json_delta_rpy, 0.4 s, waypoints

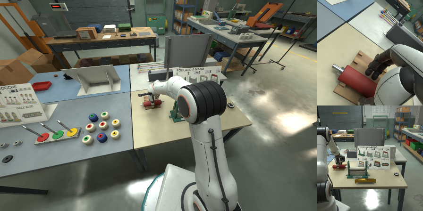R 616 447 863, 0 0 -100, 87 50 0, 58, tips 22 27 176, 34 107 178, 9 106 178, -14 57 94, -31 55 84. Base. Camera 16 184 1542, 63 21 -74, 32 -95 0

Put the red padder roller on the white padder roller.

{"arm": {"position": {"x": -0.1, "y": -0.1, "z": 0.0}, "grip": 0.28, "thumb": {"thumb_x": 0.5, "thumb_y": 14.8, "thumb_z": -1.4}, "index": {"index_x": 0.0, "index_y": -9.7, "index_z": 0.0}, "middle": {"middle_x": 0.0, "middle_y": -10.2, "middle_z": 0.1}, "ring": {"ring_x": 0.0, "ring_y": 0.0, "ring_z": -2.5}, "little": {"little_x": 1.0, "little_y": 0.5, "little_z": -1.5}}, "base": {"forward": 0.0, "left": -0.2, "turn_left": 0.0}}
